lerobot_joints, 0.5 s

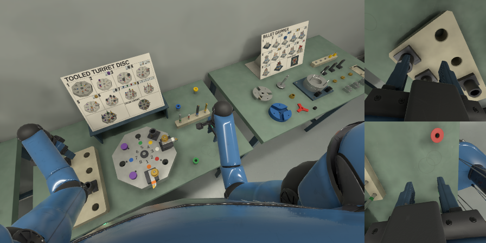R joints 5 2 110 0 -112 71, 438 -244 972, 0 0 -100, -97 -24 0, 46. L joints 34 25 74 1 -98 -65, 498 496 941, 0 -1 -100, -52 -85 1, 58. Torso joints 807. Base. Head -11 58. Camera 98 -14 1718, 52 -10 -85, -20 -98 0
{"right_j1.pos": 4.5, "right_j2.pos": 2.1, "right_j3.pos": 110.2, "right_j4.pos": -0.1, "right_j5.pos": -112.1, "right_j6.pos": 71.4, "right_grip.pos": 49, "left_j1.pos": 34.1, "left_j2.pos": 24.6, "left_j3.pos": 73.5, "left_j4.pos": 0.5, "left_j5.pos": -98.3, "left_j6.pos": -65.4, "left_grip.pos": 61, "t1.pos": 806.5, "forward.pos": 0.0, "left.pos": 0.0, "turn_left.pos": 0.0, "pan.pos": -11.4, "tilt.pos": 58.2}

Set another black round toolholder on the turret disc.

{"right_j1.pos": 4.6, "right_j2.pos": 2.1, "right_j3.pos": 110.2, "right_j4.pos": -0.1, "right_j5.pos": -112.1, "right_j6.pos": 71.3, "right_grip.pos": 49, "left_j1.pos": 39.2, "left_j2.pos": 29.6, "left_j3.pos": 64.0, "left_j4.pos": 0.2, "left_j5.pos": -93.5, "left_j6.pos": -70.5, "left_grip.pos": 61, "t1.pos": 806.6, "forward.pos": 0.0, "left.pos": 0.0, "turn_left.pos": 0.0, "pan.pos": -11.3, "tilt.pos": 58.2}
